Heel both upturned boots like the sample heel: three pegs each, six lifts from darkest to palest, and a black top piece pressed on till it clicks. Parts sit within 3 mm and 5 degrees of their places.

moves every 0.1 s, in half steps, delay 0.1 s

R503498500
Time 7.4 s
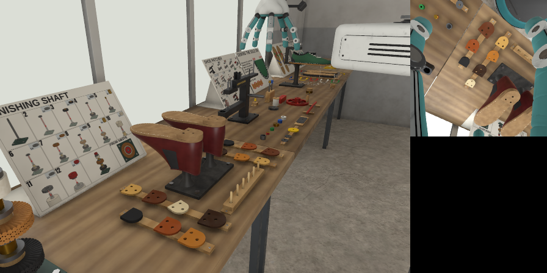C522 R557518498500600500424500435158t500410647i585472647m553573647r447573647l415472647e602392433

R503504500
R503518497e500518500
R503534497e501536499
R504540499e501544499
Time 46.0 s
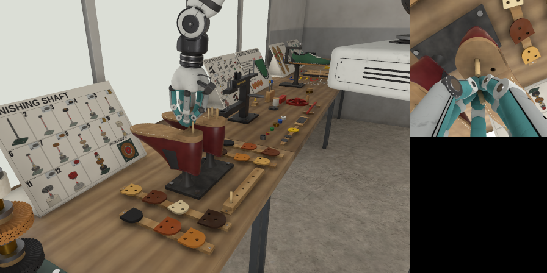C522 R491563439492599506409490540006t500491647i509498649m506510648r493509649l490498647e560422420

Rt500496499i504499499m502502499r498502499l497499499
R503494500t500494499i506498498m503504498r497504498l494498499
R503486500499500499500t500491500i508497499m505505499r496506499l492497500
R503468500495500494500t500492500i508497499m505506499r496506499l492497500
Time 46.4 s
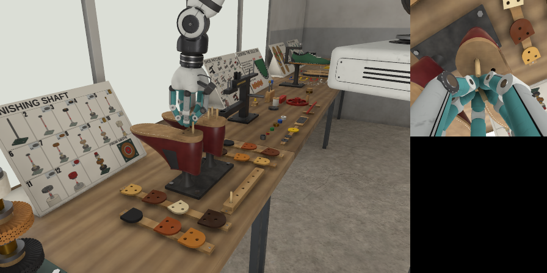C522 R491563439492599506409490539012t500487646i512496647m508512647r491511648l487496646e560421420

R507456493492502488500m503504500l496498500
R528462472492506488500i503499500l498499500
R551480449495510491500r500501500
R566492433497514497500
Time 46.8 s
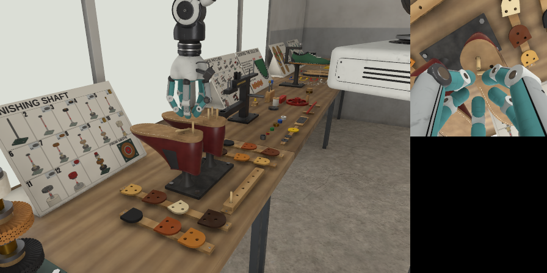C522 R493556436498600501409498542026t500480646i520494646m512517646r487517647l480494646e563418419

R573502426500516500500
R575516425500516500500
R569532430499516499500
R557558446497518500500
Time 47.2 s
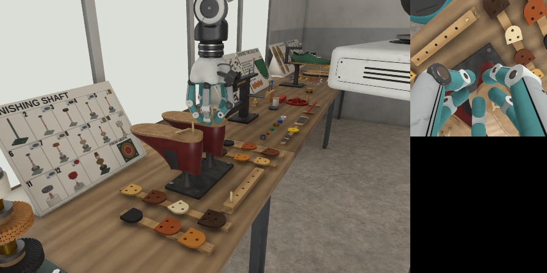C522 R508557420500600501414499552026t500479646i520494646m512517646r488517647l480494647e569412412

R542580463499518501500
R527596479500518500500
R518600490500516500500
R513600494499514501500
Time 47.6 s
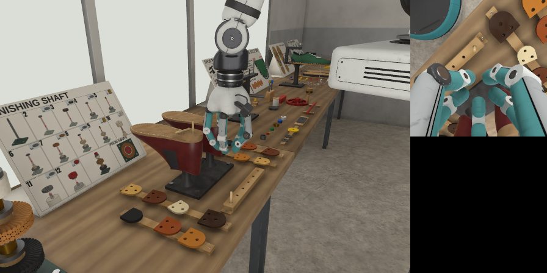C522 R517573411500600501422500563026t500479646i520494646m512517646r488517647l480494647e561418409

R513592494499514501500
R512568495499510501500
R509544498500506500500
R506520500
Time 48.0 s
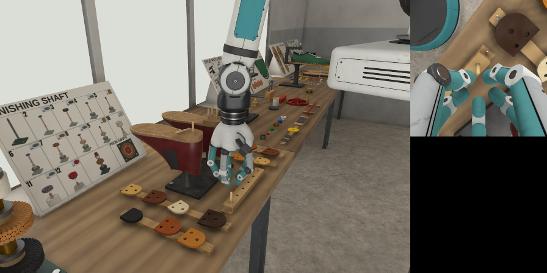C522 R519593410500600500429500570026t500479646i520494646m512517646r488517647l480494647e549432409

hold
hold
R501520499t500501500i498500500m499498500r501498500l502501500
R501542499t500504500i496501500m498496500r503496500l505501500
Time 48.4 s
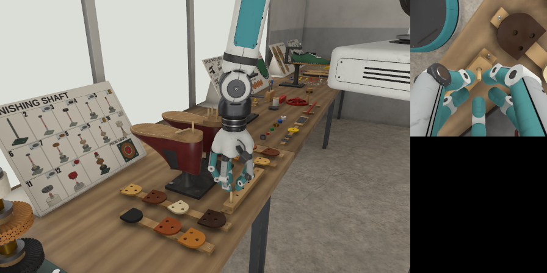C522 R520596410500600500430500571026t500479646i520494646m512517646r488517647l480494647e547435409

R503536500i495501500m497496500r503496500
R503516500t500504500i495502500m497496500r503495500l505502500
R503504500500502503500t500504501i495502500m497496500r503495500l505502500
Rt500504501i495502500m497496500r503495500l505502500
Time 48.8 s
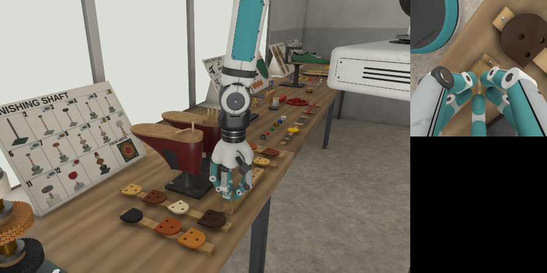C522 R520603410500600500430500571017t500483646i516495647m510513647r490513647l485495647e543441409

Rt500505500i495502500m497495500r504495500l506502500
Rt500506500i495502500m497495500r504495500l506502500
Rt500506499i494502499m496495499r505493501l507502500
Rt500507499i492502501m495493501l508503501
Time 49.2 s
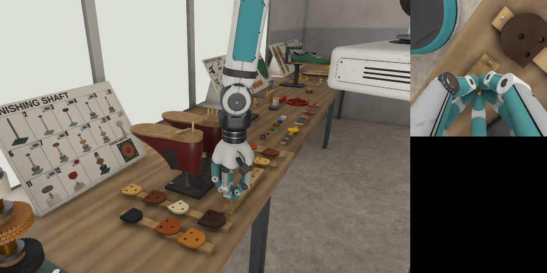C522 R520603410499600500430500572008t500488648i511496648m507510648r493509648l489496648e543441409

Rt500505498i492503499m495493499r505492497l509503498
R503494500t500504498i494502496m496495495r505493495l507502494
R503478500i495502494r505494495
R500458500
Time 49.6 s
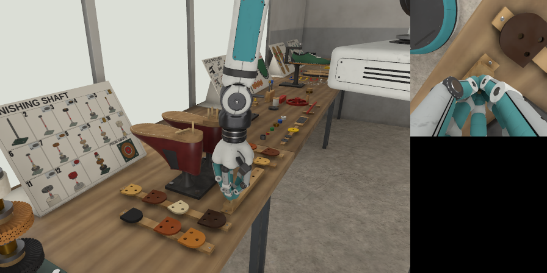C522 R520603410499600500430499572002t500491648i509497650m506508650r495507650l492497651e543441409

R497434503t500503498r504495497l505502495
R494414505
R493400507
R490392507
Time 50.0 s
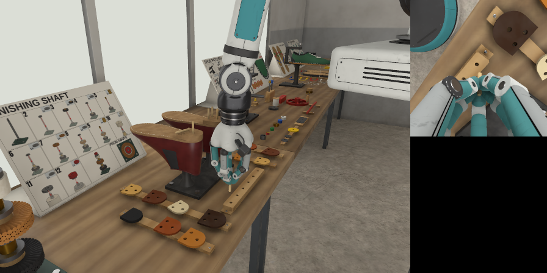C522 R519589410499600500430499572002t500491647i509497647m506508648r495507650l492497648e551430409

R490390507
R488392508
R482394513m497495497r503494496l504502498
R472400523
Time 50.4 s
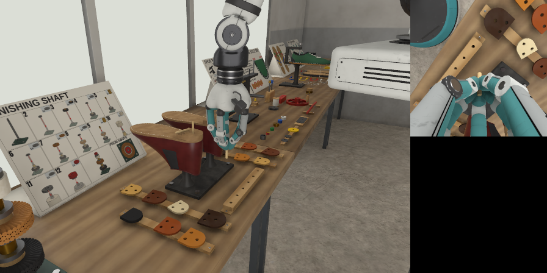C522 R516566412499600500430499572002t500491647i509497647m506508648r495507650l492497648e566414409

R453418537
R434442552
R422468562
R419492565
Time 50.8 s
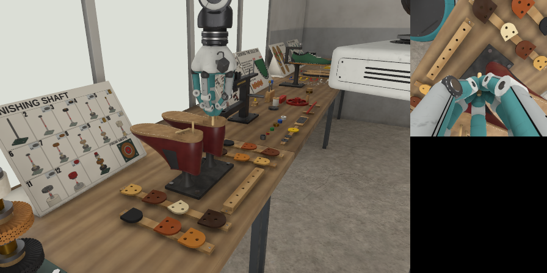C522 R506548420499600500430499572002t500491647i509497647m506508648r495507649l492497648e574409412

R426516558
R441532548
R467540527
R493538507
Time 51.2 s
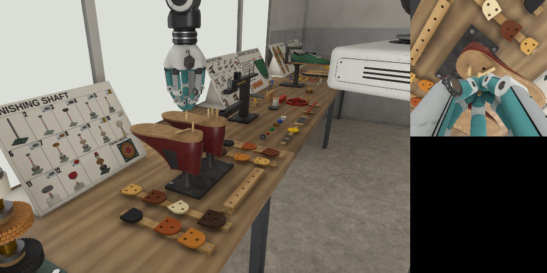C522 R489551432500600500430500572002t500491647i509497647m506508648r495507649l492497648e563418418

R504522499
R504506499
hold
hold
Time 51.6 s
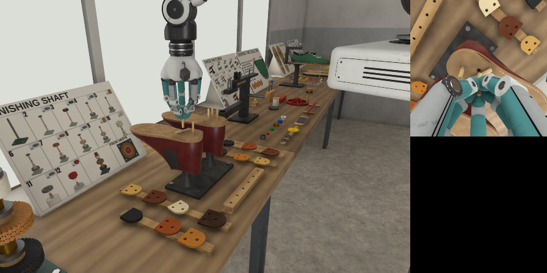C522 R488556433500600500430500572002t500491647i509497647m506508648r495507649l492497648e559421419

R503508500504500499500t500504498m497494497r504495498
R503518500509500498500
R501520499507498499500
R501516499
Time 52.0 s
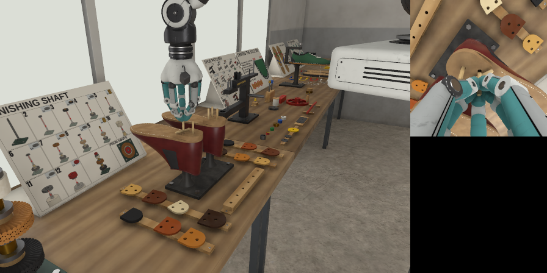C522 R488558434501600503430498572002t500491647i509497647m506508648r495507650l492497648e558423418

R504516499
R504518499
R504516499
hold
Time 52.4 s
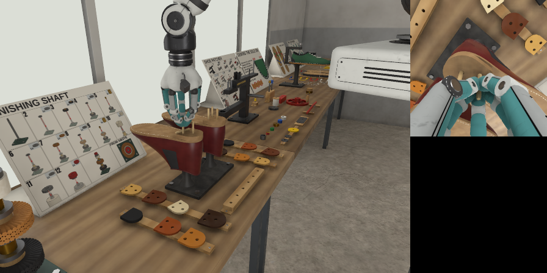C522 R488562433500600504430497571002t500492647i508497647m506507648r494507650l492497648e556424418

Rr505494496
hold
Ri496501498m495496496
R503498500
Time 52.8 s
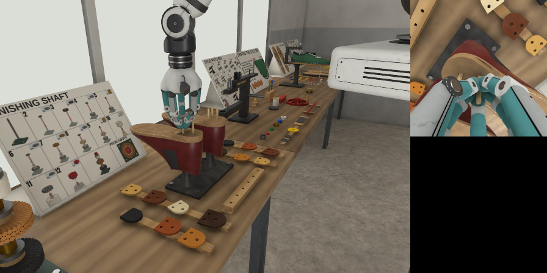C522 R488563433500600504430497571002t500492647i508497647m507507648r494507650l492497648e556425418

R503494500
R503494503
R505496506
hold
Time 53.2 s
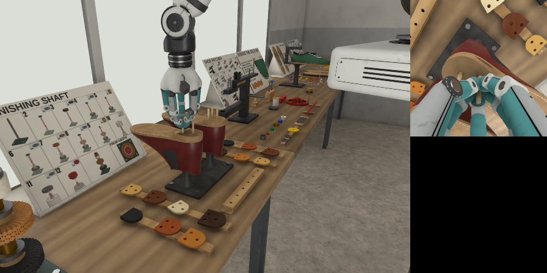C522 R488562434501600504430497571002t500492647i509497647m507507647r494507650l492497648e556425418

Rm494497497r506494495
hold
hold
R503500500
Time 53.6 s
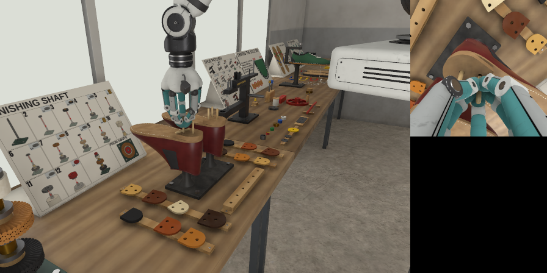C522 R488562434501600504430497571002t500492647i509498647m506508647r494508650l492497648e556425418

R501504499
R500506497
R502504496
R503502497
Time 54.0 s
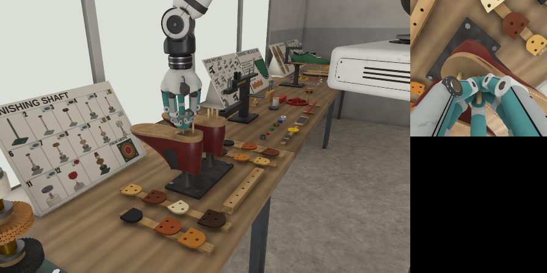C522 R488564434501600504430497571003t500492647i509498647m506508647r494508650l492497648e555425418

R504502499
hold
hold
hold
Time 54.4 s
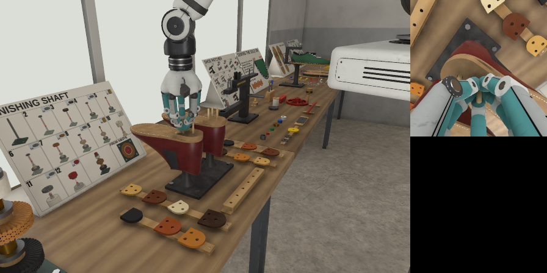C522 R488564434501600504430497571003t500492647i509498647m505508647r494508650l492497648e555426418

Rt500502499i498500499m498498499r503497498l502501499
R501496499t500501500i499500500m500499500r500500501l501500500
Rt500499500i501500500m501500500r499501499l499500500
Rm500501499
Rt500499499i501500499m500501499r499501498l499500499
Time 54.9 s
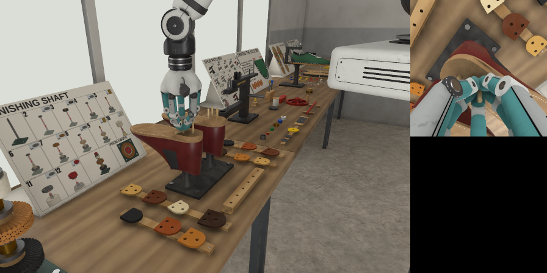C522 R488564433501600504430497571005t500491647i510497647m507509648r493509650l491497648e555426418

Rt500498500i502499500m500501500l498499500
R503494500t500495500i505498500m503504500r497505499l495498500
R504488502t500492500i507497500m504506500r496506499l493497500
R504472502497500500500t500491500i509497500m505507499r495508499l491497499
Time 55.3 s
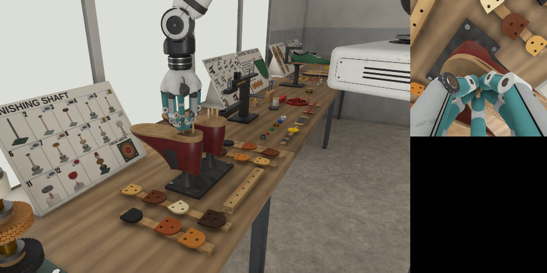C522 R488564433501600504430497571011t500487647i513496647m508511647r491511648l488496648e555425418

R504458502493506501500t500490500i510496500m506508499r495508499l490497499
R508460506494528503500i507498500m504505500
R512474511496554501500r498503500l496499500
R515484514499574501500i501500500m501501500r499501500
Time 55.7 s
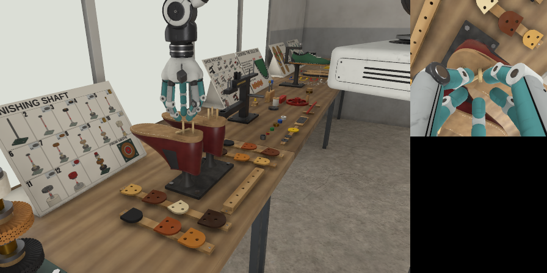C522 R489556434500600501441499581031t500476647i522493647m513519647r486519647l478493647e559422419

R518490516499584501500
R519498518499588501500
R518504517500586500500
R514512512500566500500
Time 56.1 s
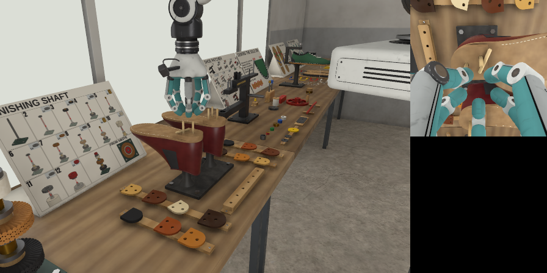C522 R492555438499600500500500600032t500476647i523493647m514519646r486519647l477493647e562420420

R510516508500542500500
R507512505500520500500
R504502502500506500500
hold
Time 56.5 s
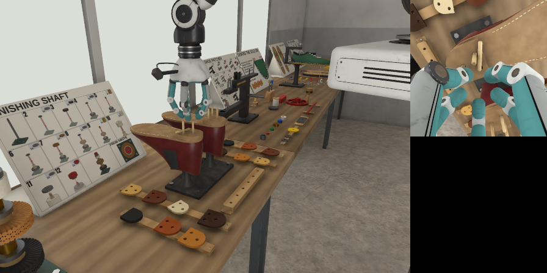C522 R493558440500600500528500596032t500476647i523493647m514519646r486519647l477493647e561421422

hold
R501512499500498500500t500501500i499500500m500499500r501499500l501500500
R501528499500496500500
R501532499
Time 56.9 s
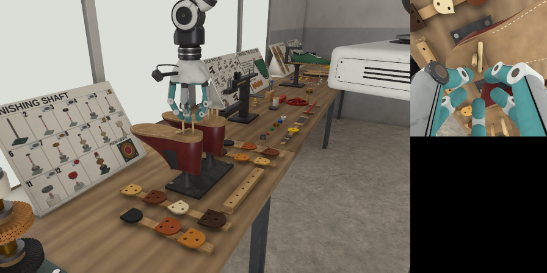C522 R493560439500600500527500596031t500476647i523493647m514519646r486519647l478493647e560421422

R503528500
R503520500
R503514500
R503506500
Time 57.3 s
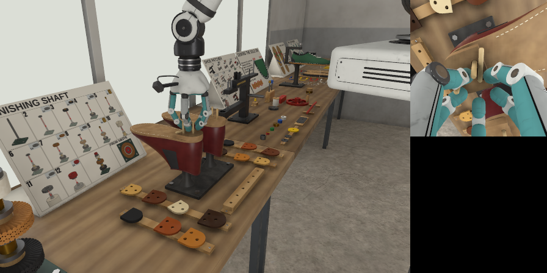C522 R493566439500600500526500597030t500477647i522493647m514519646r487518647l478493647e557425423

hold
R503498500
hold
Rt500502500i498500500m499499500r501498500l502501500
Rt500506500i495501500m497496500r503496500l505502500
R501498501t500509500i492503500m495494500r505493500l508503500
Rt500506500i490503500m494492500r503495500l505502500
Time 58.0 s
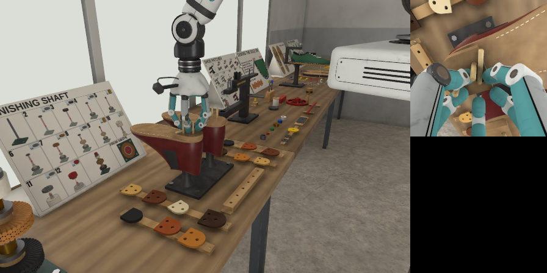C522 R493567439500600500526500597027t500479647i520493647m513518647r488517647l480494647e556426423

Rt500506500i495502500m497496500r503495500l506502500
Ri495502500m497496500r503496500l505501500
Rt500510494i487504492m492489492r509488492l514504492
Rt500505496i492502495m495494495r506493494l507502495
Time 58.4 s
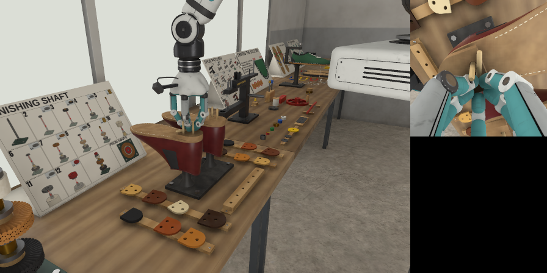C522 R493567440500600500526500597012t500487647i513496647m508511647r491512648l487496647e556426423

Rm497495496r505493494l505501496
Rt500504498i493502496m497495497r504494496l505502497
Rt500505497i492502495m496494496r505493495l507502496
Rt500497501i500499501m501501502r500500501l499500502
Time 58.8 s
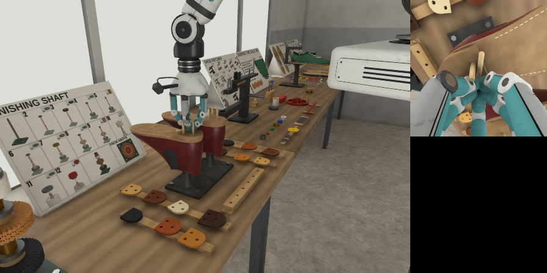C522 R493567440500600500526500597006t500489645i510497645m506508645r493509645l490497645e556426423

Rt500504498i493502496m497495497r504494496l506502497
Rt500511493i483505488m491487489r511485488l516505489
Rt500518489i475508481m486480482r516479481l523507482
Rt500516490i477507483m487482484r514481483l521507484
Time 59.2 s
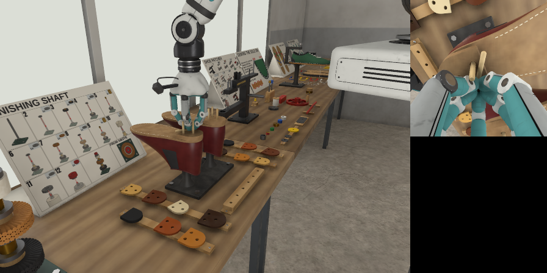C522 R493567440500600500526500597005t500489645i510497645m505508644r494509645l492497644e556426423

R503492500t500516490i477507482r514481483l520507484
R503486500
R504484499i477506483
R503486500t500515490i478506483l519506485
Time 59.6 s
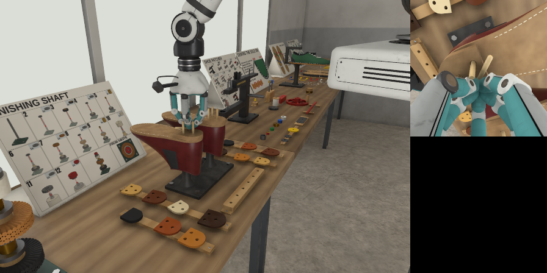C522 R493566440500600500526500597003t500490645i509498645m504507644r494508645l493498643e557425423

R503490500
hold
Rr513482484
hold
R501494499i478506484
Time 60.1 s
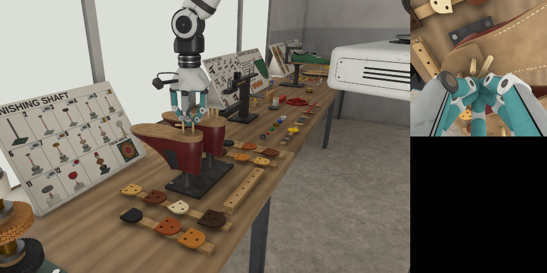C522 R493564440500600500526500597003t500490645i509498645m504507644r494508645l493498643e558424423

R501478499m489483486
R506462503
R523454517500502500500
R541456533500506497500
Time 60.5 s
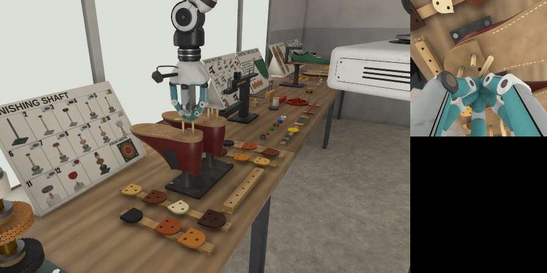C522 R493559440500600500526500597003t500490645i508498645m504507644r494508645l493498643e560422422

R558474550502510496500l519506486
R570492560500512494500i479506484
R574500565500512494500
R574502565502512493500
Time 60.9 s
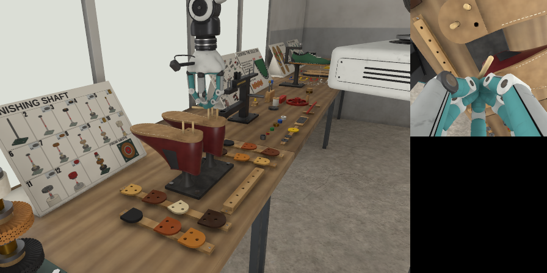C522 R506554451503600500533499594003t500490645i509498645m504507644r494508645l493498644e567416426

R574500565502512493500
R569504562503512494500t500514491
R554524551503510494500
R533544537502508496500
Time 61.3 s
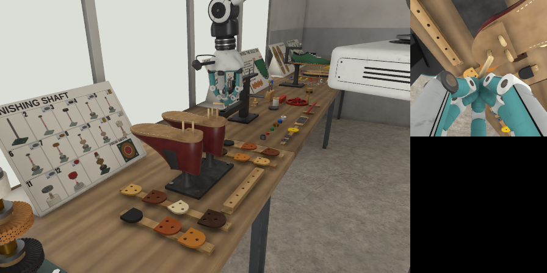C522 R522556465507600501542496591003t500490645i508498645m504507644r494508645l493498644e573414432

R512548519
R498536504
R499518499
hold
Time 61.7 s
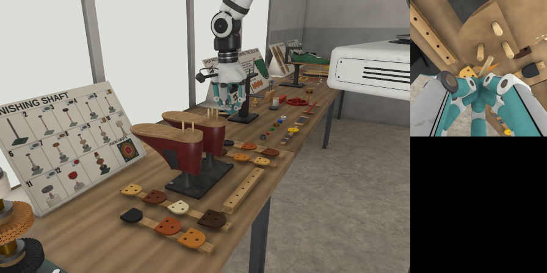C522 R523565469509600501544496590003t500490645i508498645m504507644r494508645l493498644e569419437

hold
Rl518506486
hold
R499502499
R499508499
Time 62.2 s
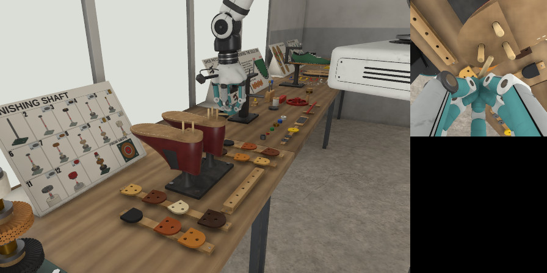C522 R524565469509600501544495590003t500490645i508498645m504507644r494508645l493498644e569420437

R501508499500502500500
R503506500
hold
hold
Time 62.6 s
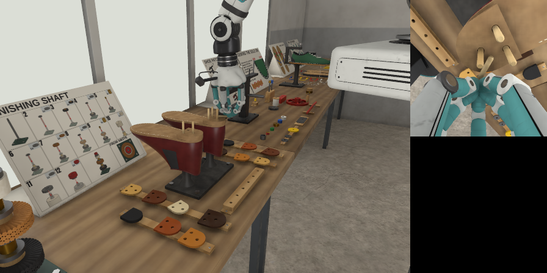C522 R523567468509600501545495589003t500490645i508498645m504507644r494508645l493498644e567421438

hold
Rt500513492i481505486m490485488r512484486l516505488
Rt500505497i492502494m496493495r506493494l506502495
Rt500495501i504498500m504503501r498503500l495498501
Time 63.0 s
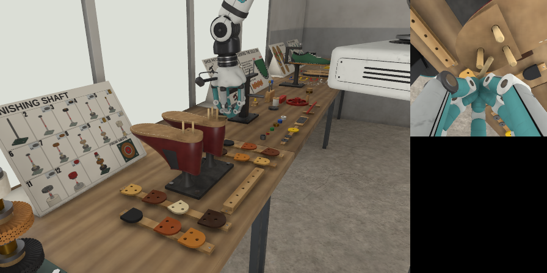C522 R523567468509600501545495589003t500490645i508498645m504508644r494508645l492497644e567421438

Rt500492502i508496502m506507503r496506502l491497503
hold
Ri505499501
hold
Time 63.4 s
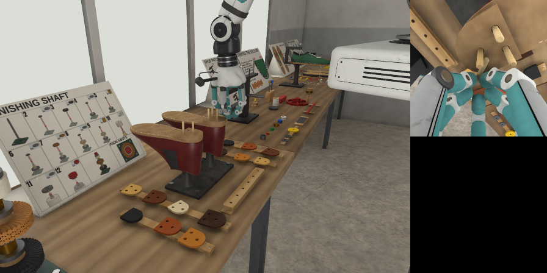C522 R523567468509600501545495589018t500482647i515495646m510513646r490513646l484495646e567421438

hold
hold
hold
R503494500
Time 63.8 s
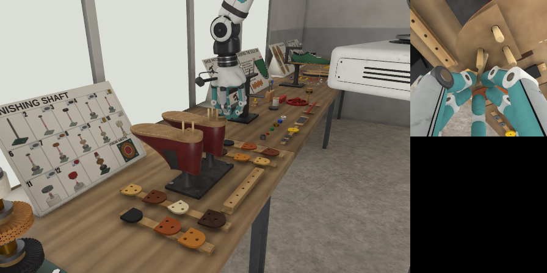C522 R523567468509600501545495589020t500482647i517495646m510514647r490514647l483494647e567421438

R506484500
R514476501
R525472501
R525478501
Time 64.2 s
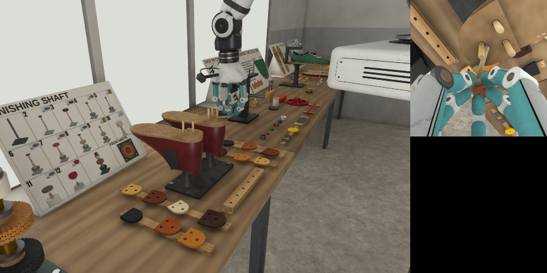C522 R525564468509600501544495589020t500482647i517495646m510514647r490514647l483494647e569419437

R515488502
hold
hold
hold
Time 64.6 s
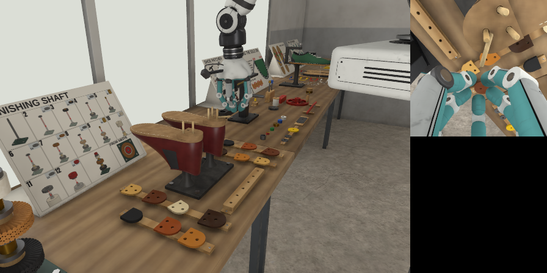C522 R527562469509600501545495589020t500482647i517495646m510514647r490514647l483494647e572417436

R507498499496502514500
R513498502493504528500
R517496504491506535500
R515496502493506534500
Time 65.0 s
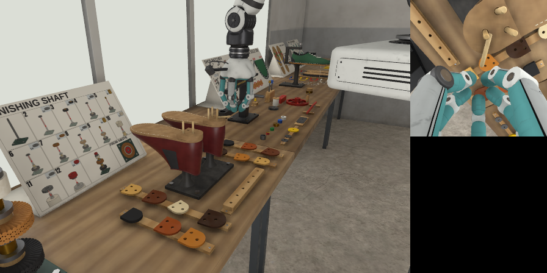C522 R528562469495600497546504588020t500482647i517495646m510514647r490514647l483494647e576415437

R514498504491506529500
R513498502492504526500
R510500502493504525500
R510500502493504525500
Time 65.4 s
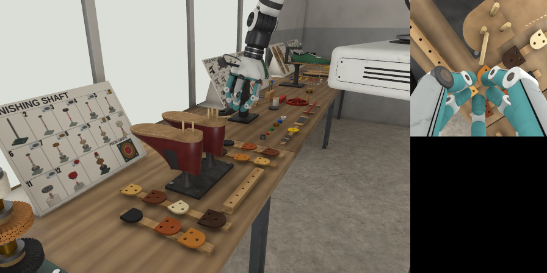C522 R530562469474596492547520586020t500482647i517495646m510514647r490514647l483494647e582412440

R511500501492504526500
R510500502491504529500
R508502500490504531500
R508502500488504532500
